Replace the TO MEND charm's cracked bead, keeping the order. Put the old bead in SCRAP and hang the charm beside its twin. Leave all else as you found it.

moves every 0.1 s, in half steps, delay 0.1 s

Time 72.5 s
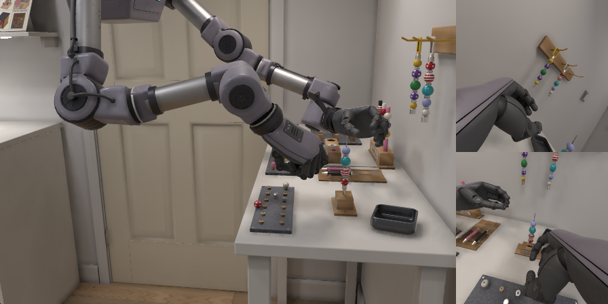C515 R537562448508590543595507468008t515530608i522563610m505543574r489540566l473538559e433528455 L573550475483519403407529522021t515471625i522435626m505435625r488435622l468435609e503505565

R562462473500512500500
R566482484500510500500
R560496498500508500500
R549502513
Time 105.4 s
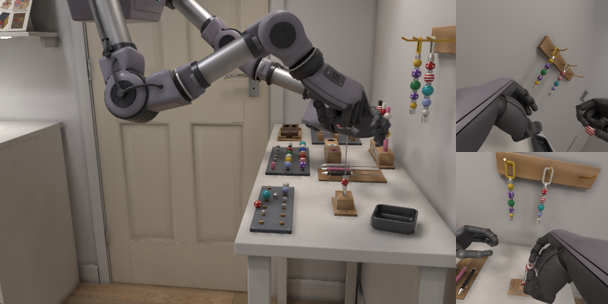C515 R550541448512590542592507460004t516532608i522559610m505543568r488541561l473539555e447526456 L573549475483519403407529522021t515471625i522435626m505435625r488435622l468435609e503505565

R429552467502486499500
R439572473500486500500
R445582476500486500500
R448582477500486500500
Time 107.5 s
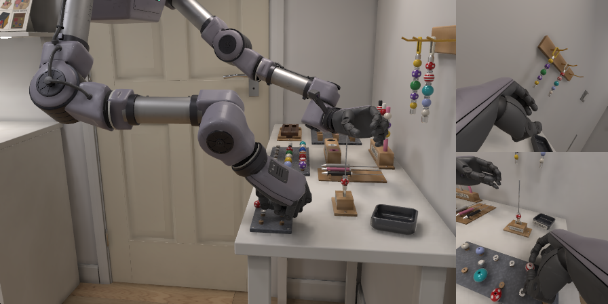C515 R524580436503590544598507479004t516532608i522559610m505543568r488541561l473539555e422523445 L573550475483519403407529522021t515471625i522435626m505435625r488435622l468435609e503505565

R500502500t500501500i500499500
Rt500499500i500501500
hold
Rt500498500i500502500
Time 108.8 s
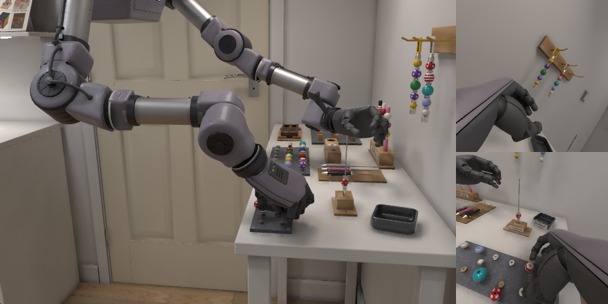C515 R524581436503590544598507479011t516528608i522564610m505543574r489540566l473537559e422523445 L573549475483519403407529522021t515471625i522435626m505435625r488435622l468435609e503505565

R505462502500504500500
R528456510500508500500
R556458521500514500500t500502500i500498500
R576466530500516500500
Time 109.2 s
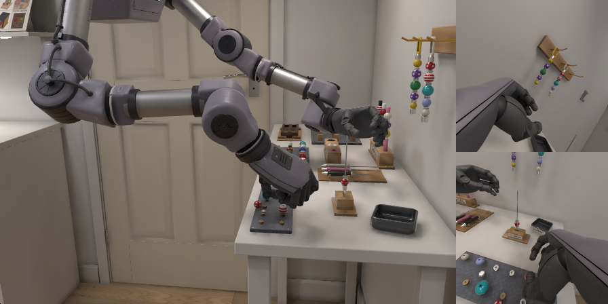C515 R530572438506590544596507473010t516529608i522564610m505543574r489540566l473537559e425524447 L573550475483519403407529522021t515471625i522435626m505435625r488435622l468435609e503505565

R584474531500516500500t500503499i500497499m500500499r500500499l500500499
R583484521500516500500t499500500i500499500m500501500r500500501l500500501
R577492510500514500500t500503500i500498500l500500501
R569498507500510500500t500501500i500498499m500500499r500500499l500501500
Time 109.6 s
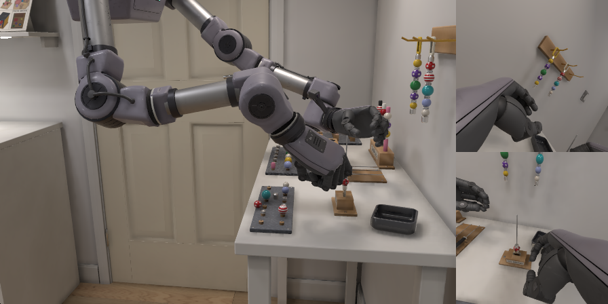C515 R547568443511590543592507463007t515531608i522562610m505544574r489540566l473537560e442528458 L573550475483519403407529522021t515471625i522435626m505435625r488435622l468435609e503505565

R557502511500508500500t501500500i500499500m500499500r500501500
R538504521t500499500r500501500
R518504531t500501500i500498500m500500499r500500499l500500499
R507504532t500501500i500499500m500501500r500499500l500499501
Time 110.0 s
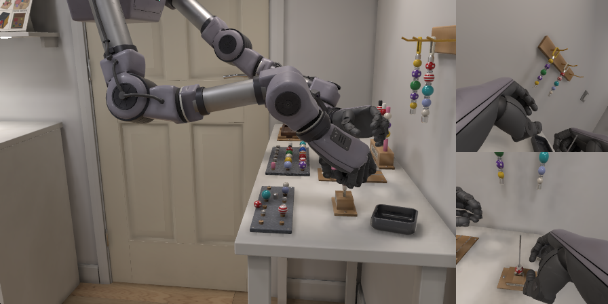C515 R556569447512590543591507459005t516531608i522560609m505543574r489541566l473538559e452529465 L573549475483519403407529522021t515471625i522435626m505435625r488435622l468435609e503505565

R504502525t500502500i500499500l500499500
R502502513t500501500i500501500m500500501l500500501
hold
R500500500
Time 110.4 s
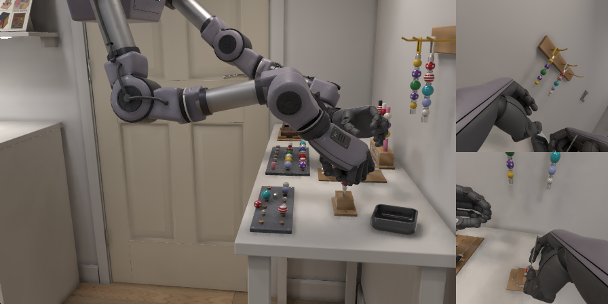C515 R557569450512590543591507459004t516533608i522560609m505544574r489540566l473538560e452529468 L573549475483519403407529522021t515471625i522435626m505435625r488435622l468435609e503505565

Rt500501500i500499500
Rt500504500i500496500
Ri500496500
Rt500504500i500495500
Rt500503500i500495500
Rt500498500i500499500
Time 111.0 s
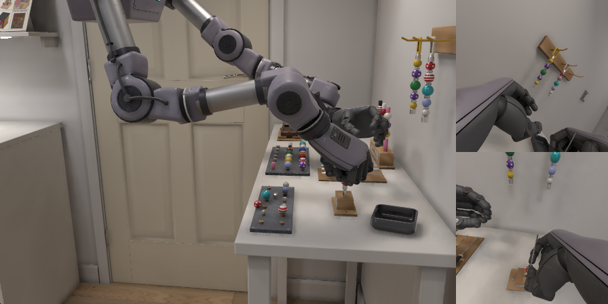C515 R557569450512590543591507459000t516536608i522556610m505544574r489540566l473538560e452529468 L573549475483519403407529522021t515471625i522435626m505435625r488435622l468435609e503505565

Rt500501499i500498498m500500499r500501499l500500499
Rm500500497r500501498l500500497
Rt500503499i500498499r500500497
Rm500500497r500500497l500500498
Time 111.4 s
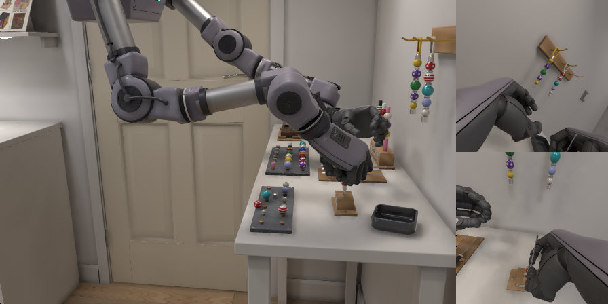C515 R557569450512590543591507459000t515536608i522555609m505544572r489541564l473538558e452529468 L573550475483519403407529522021t515471625i522435626m505435625r488435622l468435609e503505565

Rm500500497r500500497l500501498
Ri500497499m500500497r500501498
hold
R500498500
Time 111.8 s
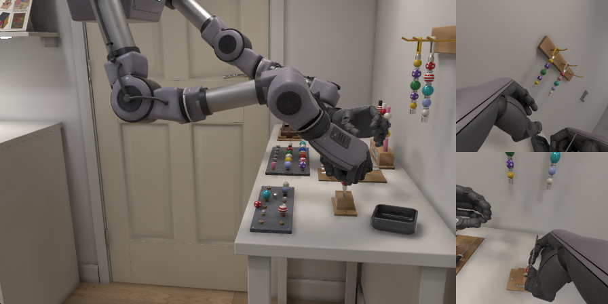C515 R557569450512590543591507459000t515536608i522555610m505544569r489541561l473539555e452529468 L573549475483519403407529522021t515471625i522435626m505435625r488435622l468435609e503505565

R500486500
R500470500
R502450499
R502436499
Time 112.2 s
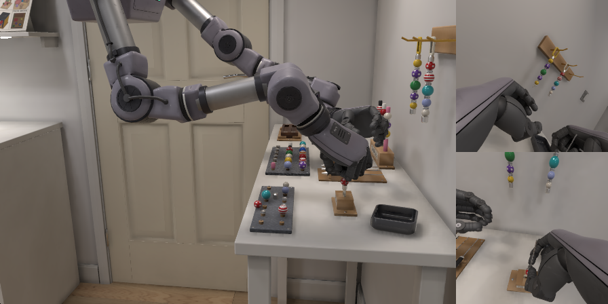C515 R557565450512590543591507459000t515536608i522555610m505544568r488541561l473539555e452529467 L573550475483519403407529522021t515471625i522435626m505435625r488435622l468435609e503505565

R502420499
R499410498
R483412489
R465428475
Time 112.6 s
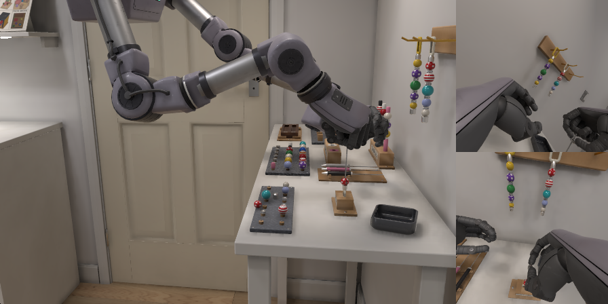C515 R557547450512590543591507459000t515536608i522555610m505544568r488541561l473539555e453527462 L573549475483519403407529522021t515471625i522435626m505435625r488435622l468435609e503505565

R443470459500494500500
R430518451501490502500
R428554452501488502500
R435574457502486499500
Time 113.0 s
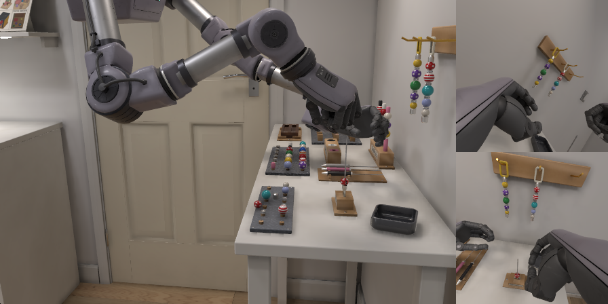C515 R544544441510590543593507463000t515536608i522555610m505544568r488541561l473539555e437523446 L573550475483519403407529522021t515471625i522435626m505435625r488435622l468435609e503505565

R441582460502484499500
R443582459500486500500
R443580459500486500500
R447576462500488500500
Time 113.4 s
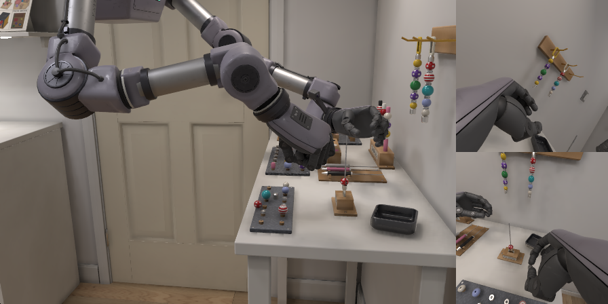C515 R531561433505590544596507474000t515536608i522555610m505544568r488541561l473539555e424517438 L573549475483519403407529522021t515471625i522435626m505435625r488435622l468435609e503505565

R458568470500492500500
R468560478
R483548489500498500500
R492538497
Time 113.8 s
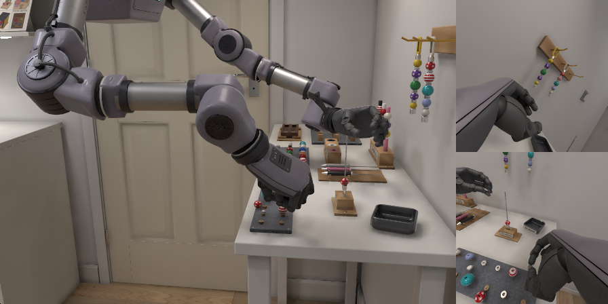C515 R523575427503590544597507479000t515536608i522555610m505544568r488541561l473539555e421517437 L573550475483519403407529522021t515471625i522435626m505435625r488435622l468435609e503505565

R500520500
R500508500
hold
R500500500
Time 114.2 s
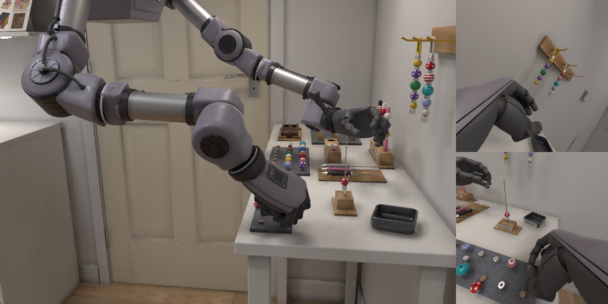C515 R522579427503590544598507479000t515536608i522555610m505544568r488541561l473539555e422518438 L573549475483519403407529522021t515471625i522435626m505435625r488435622l468435609e503505565

hold
R500504500
R499508503
R499510503
R500510500
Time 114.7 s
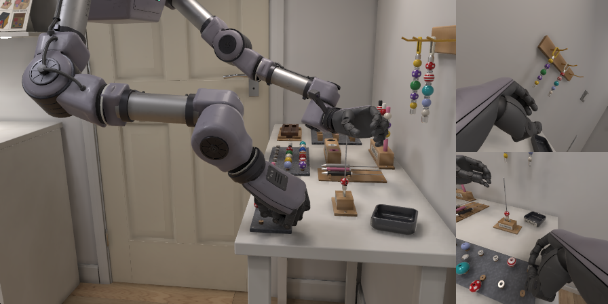C515 R522580427503590544598507479000t515536608i522555610m505544568r488541561l473539555e422519439 L573550475483519403407529522021t515471625i522435626m505435625r488435622l468435609e503505565

R502508499
R500506500t501502499
Rt500501500i500499500
Rt500499500i500501500
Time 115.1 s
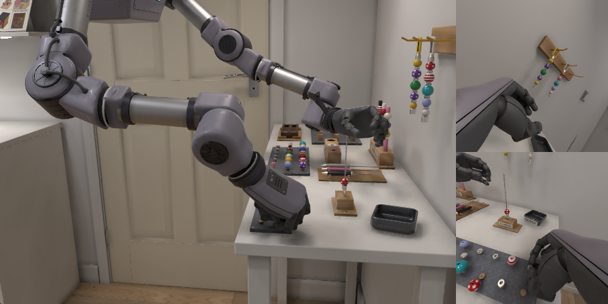C515 R522582427503590544598507479000t515536608i522555610m505544568r488541561l473539555e423519440 L573549475483519403407529522021t515471625i522435626m505435625r488435622l468435609e503505565

hold
Rt500498500i500502500
Rt500496500i500505500m500500502r500499502l500499502
Rt500497500m500500504r500499504l500499503
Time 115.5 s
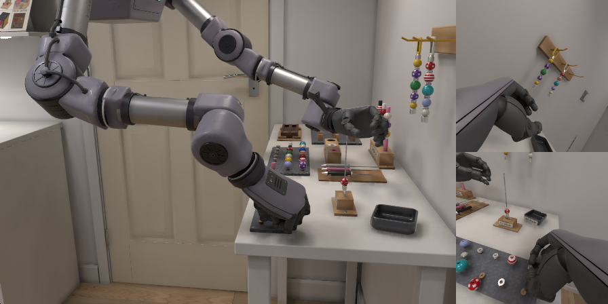C515 R522582427503590544598507479001t515534608i522557610m505544569r489541561l473538556e423519440 L573550475483519403407529522021t515471625i522435626m505435625r488435622l468435609e503505565

Rt500499500m500500505r500499504l500499503
Rr500500503
Rm500500502l500500501
Rl500500501
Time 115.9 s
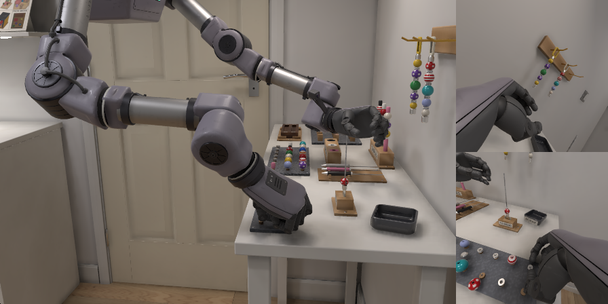C515 R522582427503590544598507479004t515533608i522560610m505543574r489540566l473538559e423519440 L573550475483519403407529522021t515471625i522435626m505435625r488435622l468435609e503505565

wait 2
R500490500
R500480500
R500472500
R500466500
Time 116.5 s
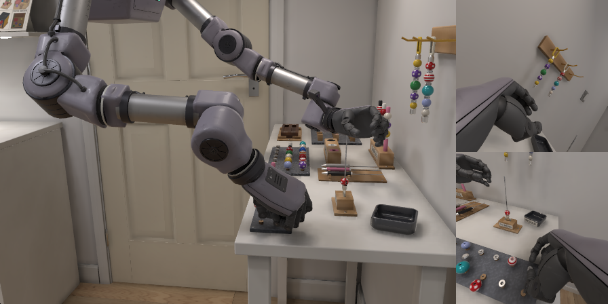C515 R522579427503590544598507479004t515533608i522560610m505543574r489540566l473538559e421518438 L573549475483519403407529522021t515471625i522435626m505435625r488435622l468435609e503505565

R500464500
R500466500
R500478500
R500490500
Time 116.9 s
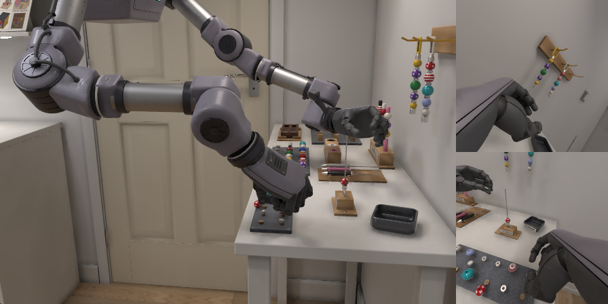C515 R522572427503590544598507479004t515533608i522560610m505543574r489540566l473538559e419515435 L573549475483519403407529522021t515471625i522435626m505435625r488435622l468435609e503505565

hold
hold
hold
Rt500497504i500505506
Rt499485513i501518515
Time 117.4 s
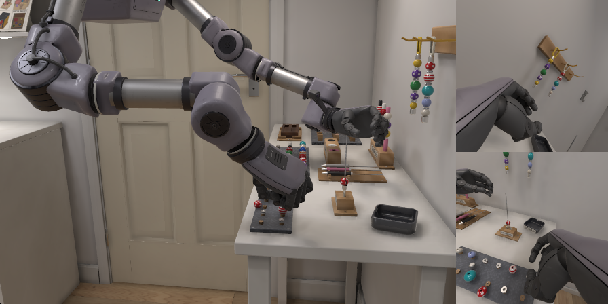C515 R522571427503590544598507479005t515532609i522561612m505543574r489540566l473538559e419514434 L573549475483519403407529522021t515471625i522435626m505435625r488435622l468435609e503505565

Rt500468516i503534515
Rt500463510i503534508
Rt501472501i502524499
Rt500485498i501511498
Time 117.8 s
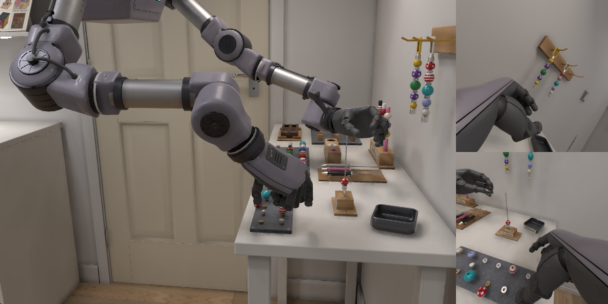C515 R522571427503590544598507479063t515494625i525600626m505543574r489540566l473538559e419514434 L573550475483519403407529522021t515471625i522435626m505435625r488435622l468435609e503505565

hold
hold
hold
R514498511500502500500t500506501i500498500
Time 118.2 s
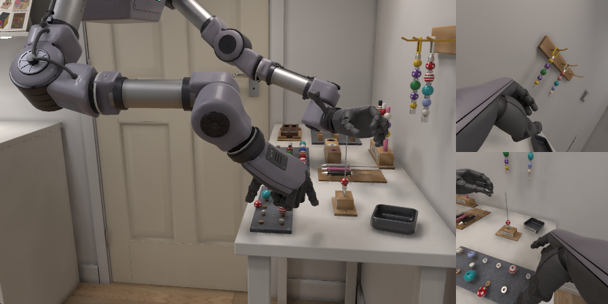C515 R522571427503590544598507479071t515488623i526605625m505543574r489540566l473538559e419514434 L573549475483519403407529522021t515471625i522435626m505435625r488435622l468435609e503505565

R528496519500504500500t500510501i499495501
R534496527500506500500t500512501i499493501
R534496527500506500500t500511500i499491500
R534494527500508500500t500511500i499490500
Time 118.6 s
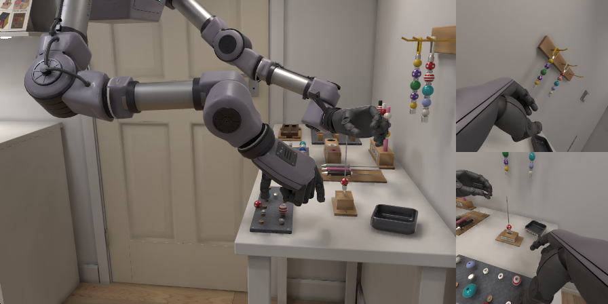C515 R529570432504590544597507476054t515501624i525596626m505543574r489540566l473538559e425520441 L573550475483519403407529522021t515471625i522435626m505435625r488435622l468435609e503505565

R534494527498508501500t500511500i499490500
R535494529498508501500t500511500i499490500
R535496529500508500500t500511500i499490500
R536496526500508500500t500511500i499490500
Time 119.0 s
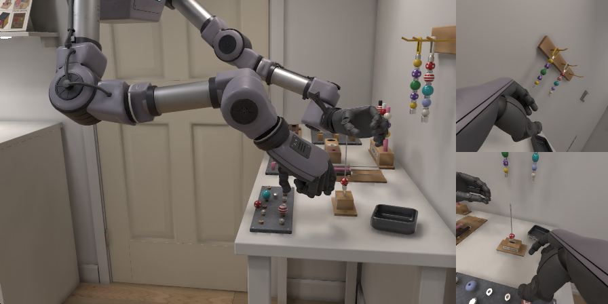C515 R536569438507590544595508470033t515515624i524583626m505543574r489540566l473538559e431525449 L573550475483519403407529522021t515471625i522435626m505435625r488435622l468435609e503505565

R537496524499508498500t500509500i499489500
R539496518499508498500t500507500i499489500
R540498513500508500500t500507500i499489500
R543500505500508500500t500499500i500497500
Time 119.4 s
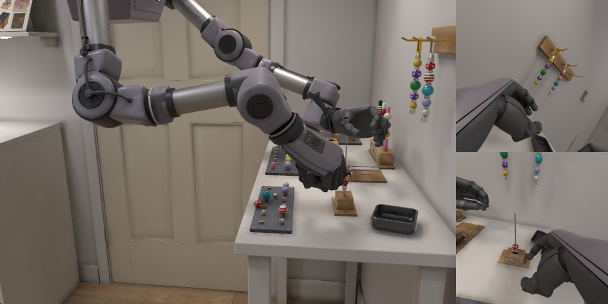C515 R545569442510590543593507464016t515525624i522569626m505543574r489540566l473538559e440528456 L573550475483519403407529522021t515471625i522435626m505435625r488435622l468435609e503505565

R543502500500508500500t501503499i500495499m500500498r500500498l500500498
R541502501500506500500t500501500i500497500m500500501r500500501l500500501
R539502509500504500500t500503500m500500501r500500501l500500501
R528502524t500500501i500501500l500500501
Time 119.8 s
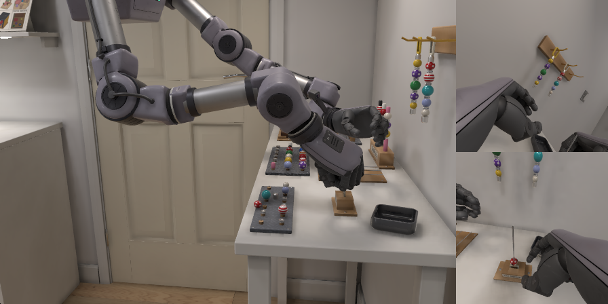C515 R554569443512590543591507460012t515527624i522565626m505543574r489540566l473538560e449528461 L573549475483519403407529522021t515471625i522435626m505435625r488435622l468435609e503505565

R515504533t500504500i500495499m500500499r500500499l500500499
R507504532t500501500i500499500m500500499r500499500l500500499
R505502522t500502500i500499500r500499500
R502500513i500502500m500500501r500500501l500500501
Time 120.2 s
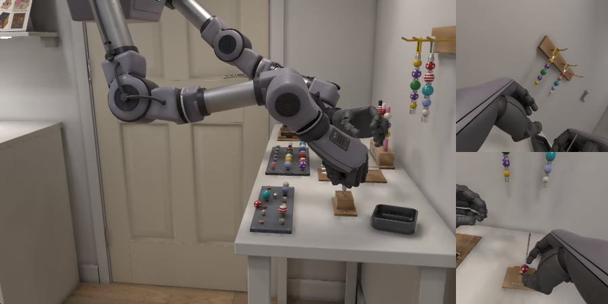C515 R556569449512590543591507460010t515529624i522563625m505544574r489540566l473538559e452529466 L573550475483519403407529522021t515471625i522435626m505435625r488435622l468435609e503505565

R500502504500502500500i500501500
hold
R500500500t500502500i500499500
Rt500505500i500496500
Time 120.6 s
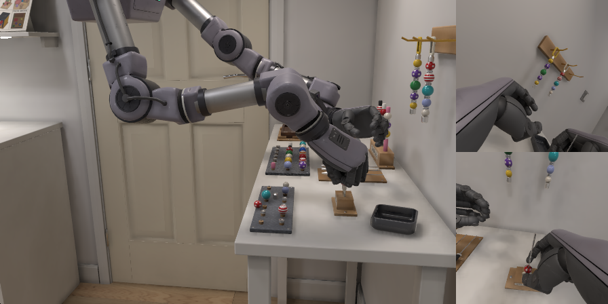C515 R556570450512590543591507459009t515530625i522564625m505543575r489540567l473538560e452529467 L573549475483519403407529522021t515471625i522435626m505435625r488435622l468435609e503505565

Rt500505500
Rt500505500i500496500
Rt500501500
Rt500504499i500496499m500500499r500500499l500500499
Rt500504498m500500497r500500497l500500497
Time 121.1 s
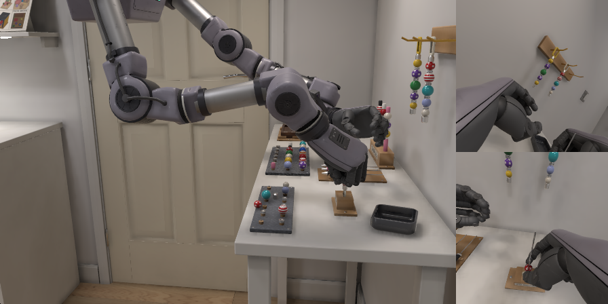C515 R556570449512590542591507459004t515533625i522561626m505543574r489540567l473538560e452529467 L573549475483519403407529522021t515471625i522435626m505435625r488435622l468435609e503505565

Rt500506498i499495498
Rm500500497r500500497l500500497
Rt501505499m500500497r500500497
Rm500500497r500501498l500501498
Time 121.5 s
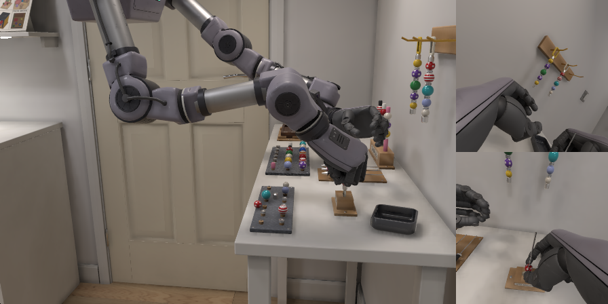C515 R556570449512590542591507459002t514534624i522560625m505544571r489540563l473538556e452529467 L573550475483519403407529522021t515471625i522435626m505435625r488435622l468435609e503505565

R500498500
R500486500
R500472500
R502456499
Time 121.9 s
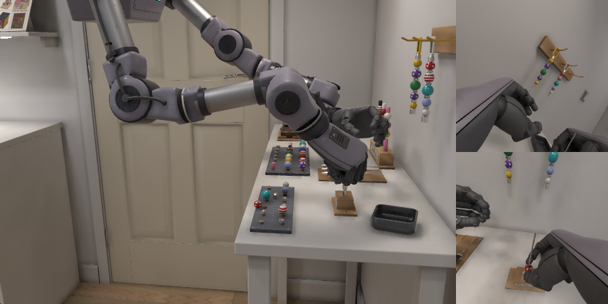C515 R556568450512590543591507459002t514534624i522560625m505544569r489541561l473539555e451529467 L573550475483519403407529522021t515471625i522435626m505435625r488435622l468435609e503505565

R502442499
R502426499
R504412498498498501500
R505408497496492500500
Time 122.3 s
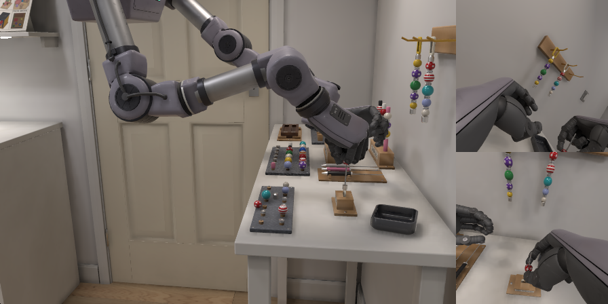C515 R557554449512590542591507459002t514534624i522560625m505544568r489541561l473539555e453528464 L573550475483519403407529522021t515471625i522435626m505435625r488435622l468435609e503505565

R510414493493486499500
R523466475488480499500
R537526458484474499500
R542556449481470498500t503505499r500500499
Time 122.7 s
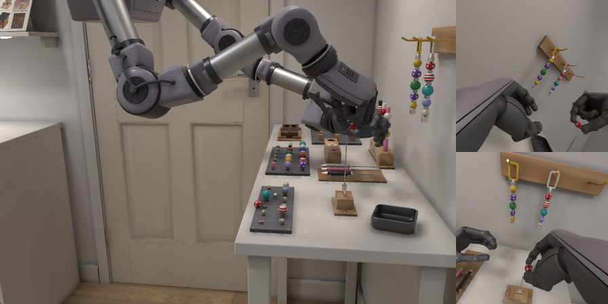C515 R560543445508593537595504469002t514534624i522560625m505544568r489541561l473539555e461523459 L573549475483519403407529522021t515471625i522435626m505435625r488435622l468435609e503506565

R542562449481470498500
R542566449480470497500
R541566452480470497500
R535568459481472498500
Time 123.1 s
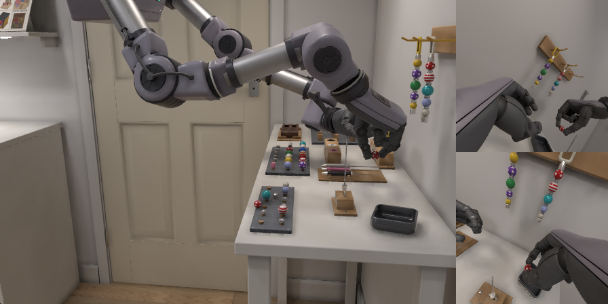C515 R569556434502597525600500491003t516534625i522560625m505544568r489541561l473539555e472516456 L573550475483519403407529522021t515471625i522435626m505435625r488435622l468435609e503506565

R528566468483474497500
R516558483487484497500
R504548494493492499500
R500530500
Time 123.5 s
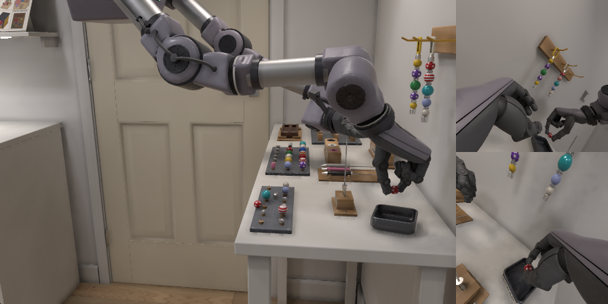C515 R573569428499599515600499507003t516534625i522560625m505544568r489541561l473539555e480510456 L573549475483519403407529522021t515471625i522435626m505435625r488435622l468435609e503505565

R500510500t500505499
hold
hold
R502514499
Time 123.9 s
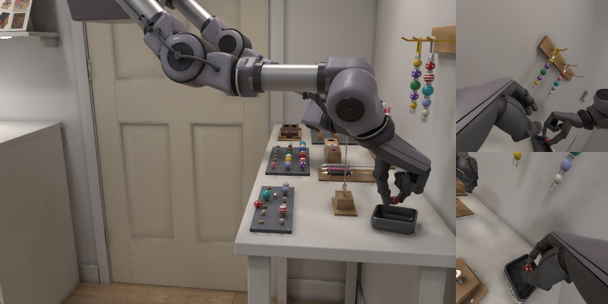C515 R573571428499599515600499508003t515534625i522560625m505544568r489541561l473539555e481510457 L573549475483519403407529522021t515471625i522435626m505435625r488435622l468435609e503505565

R504528495
R503532496
R502528499
R500524500
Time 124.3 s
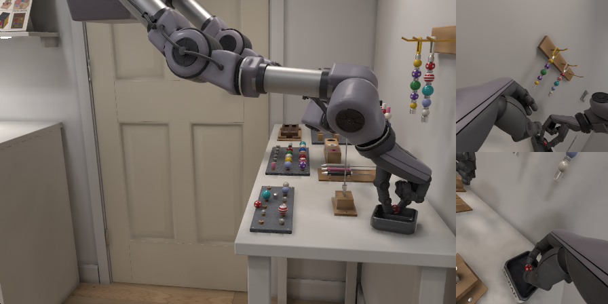C515 R574577427499599515600499508003t515534625i522560625m505544568r489541560l473539555e485506457 L573549475483519403407529522021t515471625i522435626m505435625r488435622l468435609e503505565

R500518500t501504499i500497499
Rt500501500i500499500
R500502500t500499500i500501500
hold
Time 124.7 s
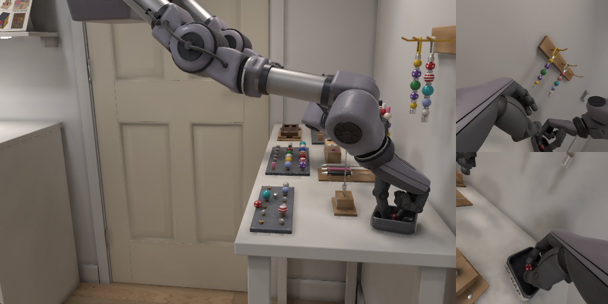C515 R574580427500599515600499508004t515534625i522561625m505544568r489541560l473539555e486505457 L573550475483519403407529522021t515471625i522435626m505435625r488435622l468435609e503505565

Rt500499500i500501500
Rt500499500i500501500
Rt500497500i500503500
Rt500497500m500500501r500500501
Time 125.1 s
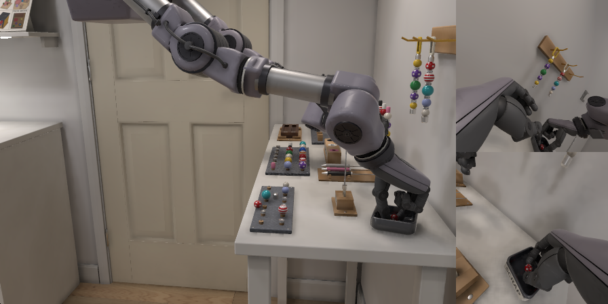C515 R574580427500599515600499508006t515532625i522562625m505544568r489541560l473539555e486505457 L573550475483519403407529522021t515471625i522435626m505435625r488435622l468435609e503505565

Rt500497500m500500503r500499503l500499502
Ri500499500m500500504r500499504l500499503
Ri500499500m500500504r500500504l500499504
hold
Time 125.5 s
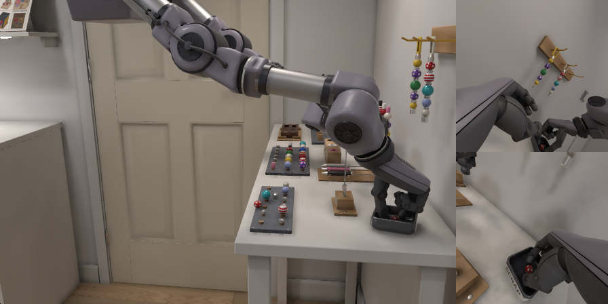C515 R574580427500599515600499508009t515529625i522564625m505543572r489540564l473538557e486505457 L573549475483519403407529522021t515471625i522435626m505435625r488435622l468435609e503505565

hold
Ri500501500m500500501r500500501
R502490499
R502472499
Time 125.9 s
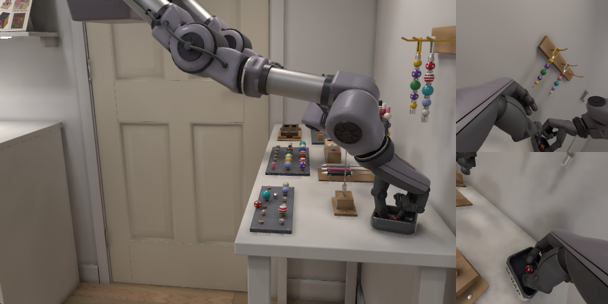C515 R574580427499599515600499508010t515529625i522564625m505543574r489540566l473537559e486505457 L573550475483519403407529522021t515471625i522435626m505435625r488435622l468435609e503505565

R486460503
R458460510
R438474516502508499500
R438488516504520498500
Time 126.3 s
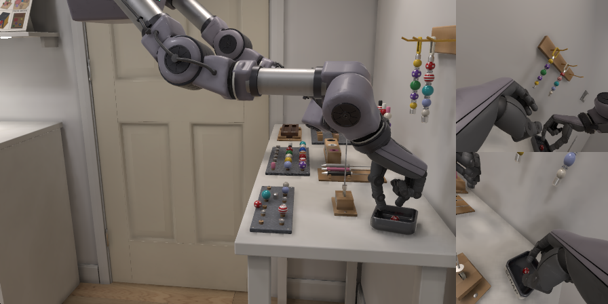C515 R568572429500599514600499507010t515529625i522564625m505543574r489540566l473537559e471517456 L573549475483519403407529522021t515471625i522435626m505435625r488435622l468435609e503505565

R445498515507528496500
R451500514510534497500
R453502513508536498500
R455502512507534496500
